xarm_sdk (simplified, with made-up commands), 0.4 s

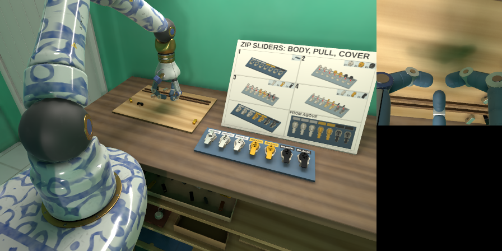R 567 49 53, 0 -1 -100, 42 91 -1, 20, tips 0 -18 133, 16 9 132, -16 9 133. Base. Camera -166 -344 496, 76 33 -57, 39 -92 -2
arm.set_servo_cartesian([567.4, 48.8, 53.0, -179.7, 0.1, 155.1])
arm.set_gripper_position(121)
arm.move_thumb(0.0, -18.1, 133.0)
arm.move_index(15.6, 9.1, 132.5)
arm.move_middle(-15.7, 9.1, 132.8)
base.move(0.0, 0.0, 0.0)

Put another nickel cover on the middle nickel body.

arm.set_servo_cartesian([613.0, 127.0, 53.8, -180.1, 0.5, 146.5])
arm.set_gripper_position(119)
arm.move_index(15.4, 8.7, 132.9)
arm.move_middle(-15.7, 9.2, 132.9)
